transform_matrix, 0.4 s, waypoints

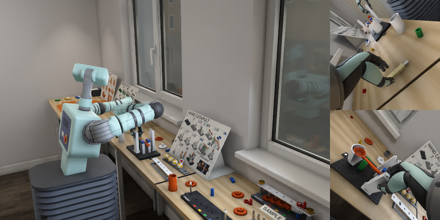R 392 85 129, -5 2 -100, 100 2 -5, 11, tips 13 29 104, 20 53 104, 3 52 103. L 529 499 37, 0 0 -100, 0 100 0, 29, tips 12 -19 105, 18 -60 105, 4 -60 105. Base. Camera -273 -1656 816, 43 86 -27, 89 -46 -3
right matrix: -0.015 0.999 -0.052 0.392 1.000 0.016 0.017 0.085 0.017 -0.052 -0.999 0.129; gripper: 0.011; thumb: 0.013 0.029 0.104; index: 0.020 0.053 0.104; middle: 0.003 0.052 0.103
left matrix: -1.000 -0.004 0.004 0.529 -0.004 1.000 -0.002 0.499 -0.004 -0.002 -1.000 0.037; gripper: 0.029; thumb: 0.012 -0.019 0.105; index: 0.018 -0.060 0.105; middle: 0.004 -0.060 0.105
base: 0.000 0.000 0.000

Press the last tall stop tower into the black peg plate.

right matrix: -0.015 0.999 -0.051 0.393 1.000 0.016 0.017 0.086 0.018 -0.051 -0.999 0.127; gripper: 0.000; thumb: 0.014 0.041 0.100; index: 0.019 0.047 0.102; middle: 0.003 0.048 0.101
left matrix: -1.000 -0.004 0.005 0.528 -0.004 1.000 -0.001 0.499 -0.005 -0.001 -1.000 0.038; gripper: 0.028; thumb: 0.013 -0.019 0.105
